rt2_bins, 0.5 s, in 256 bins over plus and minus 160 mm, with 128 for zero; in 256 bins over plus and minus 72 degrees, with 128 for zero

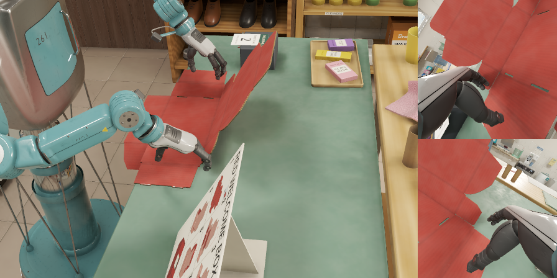R 531 -229 912, -12 27 -95, 99 7 -10, 96, tips 15 -12 123, 21 106 124, 4 106 126. L 500 185 910, 2 13 -99, -95 31 2, 73, tips 15 -3 124, 21 -91 126, 4 -91 125. Base. Camera 836 -1095 1690, -21 76 -62, 98 20 -7

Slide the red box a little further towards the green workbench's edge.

0 117 128 111 103 124 125 0 128 128 128 128 128 128 128 128 128 148 160 114 119 138 158 61 128 128 128 128 128 128 128 128 128 128 128 128
